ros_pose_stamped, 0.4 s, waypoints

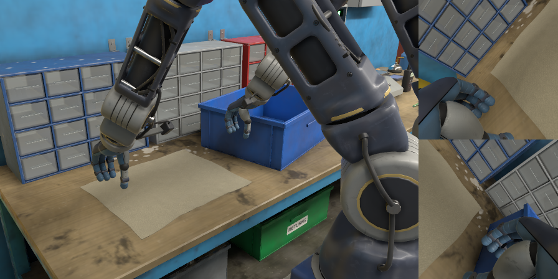R 708 -97 1025, 1 -4 -100, 100 2 1, 41, tips 13 13 104, 18 67 105, 3 67 105, -10 67 102. L 686 284 1020, 1 -3 -100, -100 -4 -1, 42, tips 13 -12 104, 18 -67 105, 3 -67 105, -10 -67 102. Camera 27 586 1393, 71 -60 -38, -65 -76 0
right_pose: {position: {x: 0.7081, y: -0.0970, z: 1.0250}, orientation: {x: 0.699, y: 0.715, z: -0.009, w: 0.018}}
right_gripper: {position: 0.0412}
right_thumb: {thumb_x: 0.0127, thumb_y: 0.0130, thumb_z: 0.1043}
right_index: {index_x: 0.0176, index_y: 0.0665, index_z: 0.1053}
right_middle: {middle_x: 0.0034, middle_y: 0.0669, middle_z: 0.1052}
right_ring: {ring_x: -0.0105, ring_y: 0.0671, ring_z: 0.1024}
left_pose: {position: {x: 0.6858, y: 0.2844, z: 1.0198}, orientation: {x: 0.721, y: -0.693, z: 0.014, w: 0.007}}
left_gripper: {position: 0.0416}
left_thumb: {thumb_x: 0.0126, thumb_y: -0.0123, thumb_z: 0.1042}
left_index: {index_x: 0.0176, index_y: -0.0665, index_z: 0.1052}
left_middle: {middle_x: 0.0035, middle_y: -0.0665, middle_z: 0.1049}
left_ring: {ring_x: -0.0105, ring_y: -0.0671, ring_z: 0.1023}

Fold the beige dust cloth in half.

right_pose: {position: {x: 0.7649, y: -0.0639, z: 0.9654}, orientation: {x: 0.707, y: 0.707, z: -0.001, w: 0.000}}
right_gripper: {position: 0.0420}
right_thumb: {thumb_x: 0.0128, thumb_y: 0.0122, thumb_z: 0.1043}
right_index: {index_x: 0.0176, index_y: 0.0671, index_z: 0.1053}
right_middle: {middle_x: 0.0034, middle_y: 0.0668, middle_z: 0.1045}
right_ring: {ring_x: -0.0105, ring_y: 0.0669, ring_z: 0.1024}
left_pose: {position: {x: 0.7474, y: 0.2583, z: 0.9648}, orientation: {x: 0.707, y: -0.707, z: 0.000, w: 0.000}}
left_gripper: {position: 0.0418}
left_thumb: {thumb_x: 0.0128, thumb_y: -0.0120, thumb_z: 0.1042}
left_index: {index_x: 0.0176, index_y: -0.0668, index_z: 0.1049}
left_middle: {middle_x: 0.0034, middle_y: -0.0663, middle_z: 0.1049}
left_ring: {ring_x: -0.0105, ring_y: -0.0669, ring_z: 0.1023}
